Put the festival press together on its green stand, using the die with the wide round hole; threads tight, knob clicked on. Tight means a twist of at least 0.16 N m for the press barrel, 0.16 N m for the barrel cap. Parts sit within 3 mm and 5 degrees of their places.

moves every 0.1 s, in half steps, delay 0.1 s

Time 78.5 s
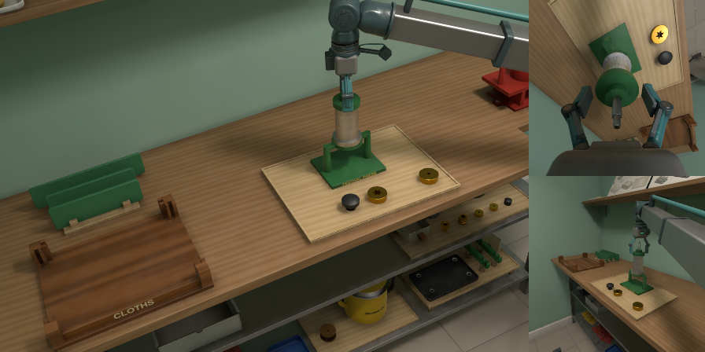C539 R530701560500600500507500400079e554650557

R500500500500368500500
R500500500500368500500
R500500500500370500500
R500500500500376500500
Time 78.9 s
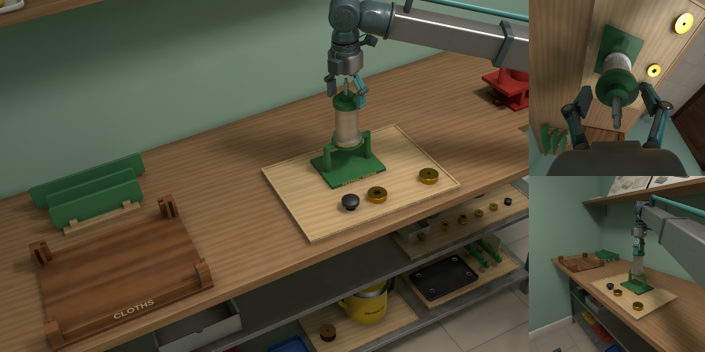C539 R530700560500600500577500436079e554650557

R500500500500414500500
R500500500500456500500
hold
R500500500500498500475
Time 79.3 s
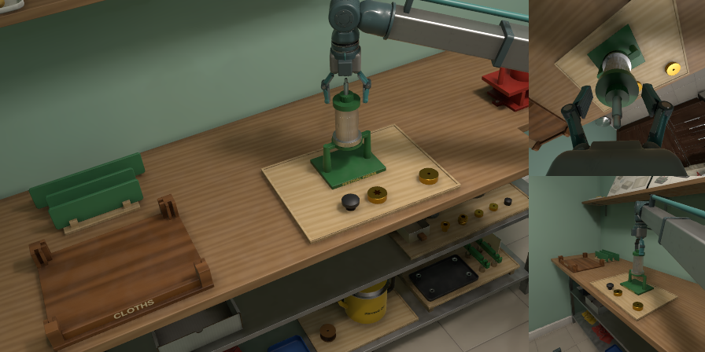C539 R530700560500600500599500489079e554650557

hold
hold
hold
hold
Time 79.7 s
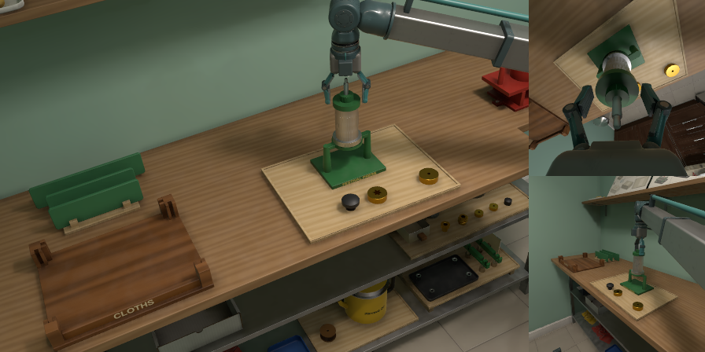C539 R530700560500600500599500490072e554650557

hold
R500500500500506500500
R500500500500542500500
R500500500500584500500
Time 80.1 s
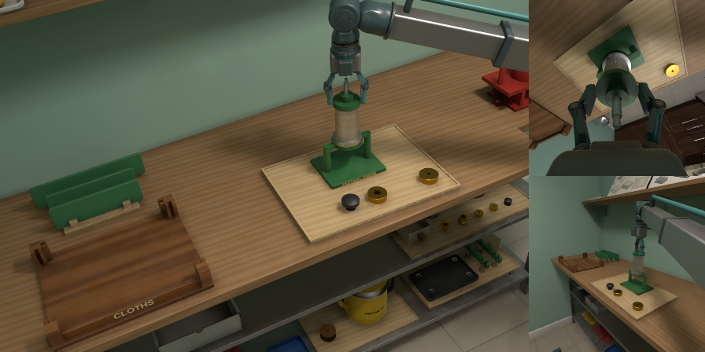C539 R530700560500600500599500489067e554650557

R500500500500614500500
R500500500500624500500
R499500502500626500500
R499500502500626500500
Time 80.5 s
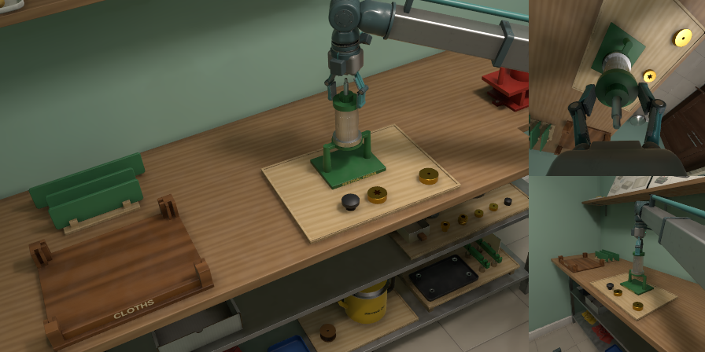C539 R530700560500600500576500435067e554650557

R499500502500626500500
R497500501500626500500
R497500501500626500500
R497500501500626500500
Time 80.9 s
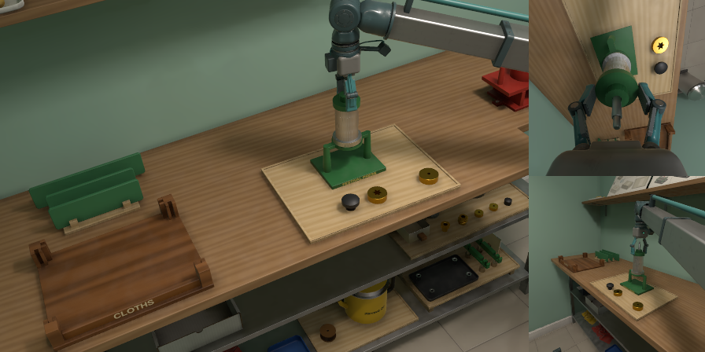C539 R530701560500600500509500400067e554650557

R499500502500626500500
R499500502500626500500
R499500502500626500500
R499500502500626500500
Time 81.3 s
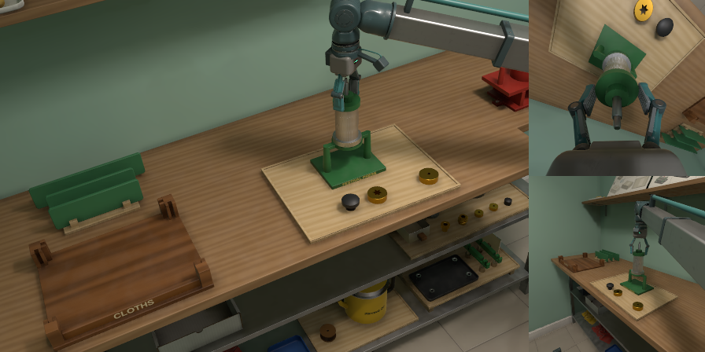C539 R530701560500600500437500423067e554650557

R499500502500626500500
R499500502501626498500
R499500502501626498500
R499500502500626500500
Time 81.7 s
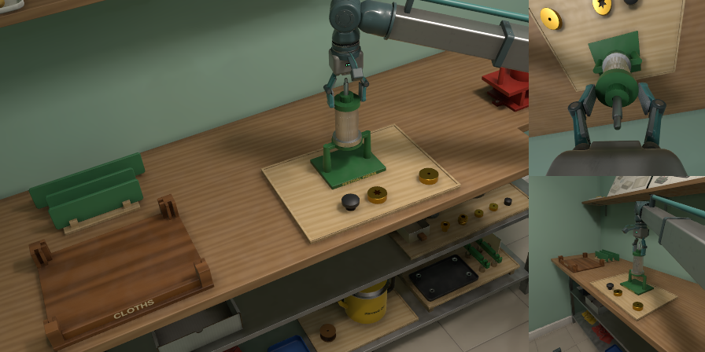C539 R530701560500600500401500489067e554650557

R499500502501626498500
R499500502501626498500
R499500502500626500500
R499500502500624500500
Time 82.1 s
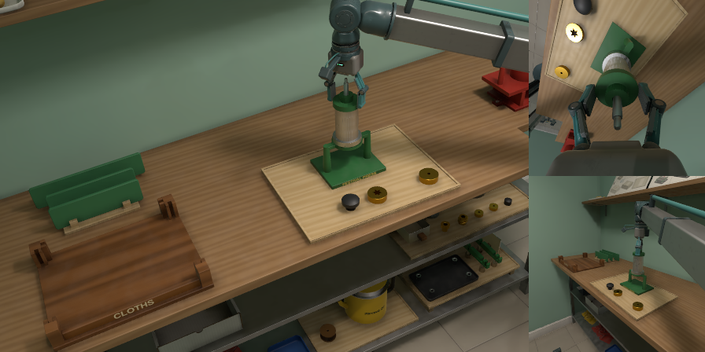C539 R530701560500600500421500562067e554650557

R499500502500606500500
R499500502500584500500
R499500502500552500500
hold
